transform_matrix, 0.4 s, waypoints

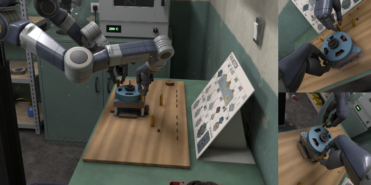R 546 -53 126, 0 0 -100, -53 85 0, 4, tips 15 33 124, 16 62 125, 6 43 74, -10 41 65, -22 39 60. L 431 51 127, 0 -1 -100, -100 -3 0, 4, tips 15 -33 125, 16 -60 126, 6 -43 73, -10 -40 65, -21 -39 59. Base. Camera 635 -1278 643, -8 92 -39, 100 9 2
right matrix: -0.850 -0.527 -0.003 0.546 -0.527 0.850 -0.004 -0.053 0.004 -0.002 -1.000 0.126; gripper: 0.004; thumb: 0.015 0.033 0.124; index: 0.016 0.062 0.125; middle: 0.006 0.043 0.074; ring: -0.010 0.041 0.065; little: -0.022 0.039 0.060
left matrix: 0.031 -1.000 -0.002 0.431 -0.999 -0.030 -0.009 0.051 0.009 0.003 -1.000 0.127; gripper: 0.004; thumb: 0.015 -0.033 0.125; index: 0.016 -0.060 0.126; middle: 0.006 -0.043 0.073; ring: -0.010 -0.040 0.065; little: -0.021 -0.039 0.059
base: 0.000 0.000 0.000

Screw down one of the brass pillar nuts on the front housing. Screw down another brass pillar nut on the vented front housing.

right matrix: -0.751 -0.660 -0.003 0.546 -0.660 0.751 -0.004 -0.053 0.005 -0.001 -1.000 0.127; gripper: 0.000; thumb: 0.016 0.041 0.122; index: 0.017 0.053 0.123; middle: 0.006 0.043 0.072; ring: -0.010 0.041 0.064; little: -0.021 0.039 0.058
left matrix: 0.195 -0.981 0.000 0.430 -0.981 -0.195 -0.001 0.051 0.001 0.000 -1.000 0.126; gripper: 0.000; thumb: 0.016 -0.049 0.119; index: 0.018 -0.045 0.120; middle: 0.006 -0.043 0.072; ring: -0.010 -0.040 0.063; little: -0.021 -0.039 0.057
